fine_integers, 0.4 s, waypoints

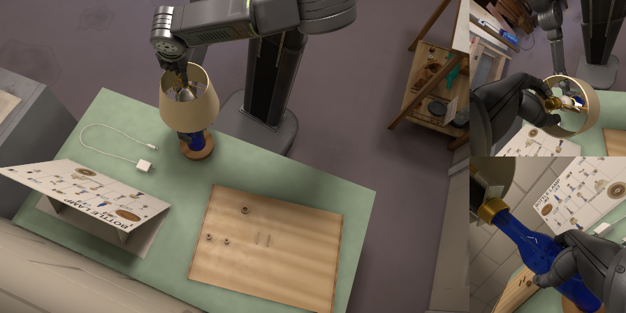R 431 2 130, 23 97 -3, 97 -23 0, 47, tips 13 7 104, 18 67 105, 3 67 105, -10 69 102, -23 71 91. L 428 -10 427, 19 26 -95, 55 77 32, 38, tips 13 -14 105, 20 -65 106, 5 -64 105, -9 -33 55, -18 -33 50. Base. Camera 789 371 1126, -33 -20 -92, -56 83 2
43094,152,13009,-14072,-11115,-13599,4721,1297,681,10371,1786,6652,10532,294,6672,10534,-1000,6852,10247,-2318,7103,9142,42828,-1045,42727,9139,28592,4677,3791,1257,-1406,10462,2027,-6472,10587,549,-6443,10545,-869,-3349,5505,-1810,-3296,4952,0,0,0

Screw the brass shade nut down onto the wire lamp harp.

43120,85,13057,-14095,-11162,-13621,3240,1133,2335,10227,1697,5780,10454,394,6272,10434,-1049,6666,10147,-2310,6714,9246,42623,-1246,42768,-4970,31093,4976,3794,1247,-1416,10462,1951,-6521,10581,552,-6449,10541,-873,-3321,5466,-1791,-3296,4968,37,-21,0
